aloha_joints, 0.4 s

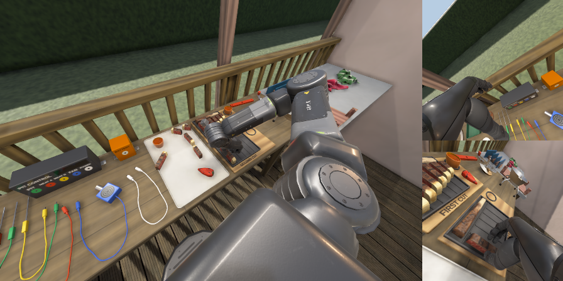R joints 97 66 -128 124 -122 96 -19, 318 -400 56, 0 0 -100, -10 -99 0, 24, tips 15 28 124, 24 67 126, 7 67 125, -10 41 61, -21 40 56. L joints 95 36 -48 85 61 -105 35, 559 233 441, 0 0 -100, -100 0 0, 96, tips 15 12 123, 21 -106 124, 4 -106 125, -13 -107 122, -28 -104 102. Torso joints 285. Base. Head -41 47. Camera 75 -53 612, 48 -45 -76, -65 -76 3
[1.667, 0.632, -0.846, 1.492, 1.057, -1.838, 0.616, 1.00, 0.015, 0.012, 0.123, 0.021, -0.106, 0.124, 0.004, -0.106, 0.125, -0.013, -0.107, 0.122, -0.028, -0.104, 0.102, 1.696, 1.155, -2.232, 2.159, -2.134, 1.676, -0.338, 0.25, 0.015, 0.028, 0.124, 0.024, 0.067, 0.126, 0.007, 0.067, 0.125, -0.010, 0.041, 0.061, -0.021, 0.040, 0.056, 0.285, 0.000, 0.000, 0.000, -0.714, 0.821]

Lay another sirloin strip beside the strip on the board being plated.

[1.667, 0.632, -0.846, 1.491, 1.057, -1.838, 0.615, 1.00, 0.015, 0.012, 0.123, 0.021, -0.106, 0.124, 0.004, -0.106, 0.125, -0.013, -0.107, 0.122, -0.028, -0.104, 0.102, 1.765, 1.178, -2.197, 2.218, -2.107, 1.738, -0.414, 0.34, 0.015, 0.023, 0.124, 0.024, 0.070, 0.126, 0.006, 0.071, 0.125, -0.010, 0.040, 0.066, -0.021, 0.039, 0.059, 0.285, 0.000, 0.000, 0.000, -0.712, 0.821]
